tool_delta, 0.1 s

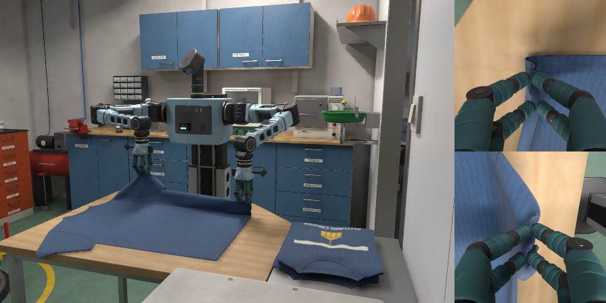R -380 362 1671, 0 100 0, 32 0 95, 0, tips 19 -4 128, 19 7 132, -19 3 131, -19 -12 130. L 67 422 1440, 0 100 0, -31 0 -95, 0, tips 19 8 131, 19 -7 132, -19 -1 130, -19 14 130. Base. Camera 493, 0 16 99, 100 0 0

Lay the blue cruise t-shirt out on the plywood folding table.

R500484489500500500500t500524485i500458463m500462465r500539471 L500511497500500500501t500469479i500542464m500536467r500461472 B500500500
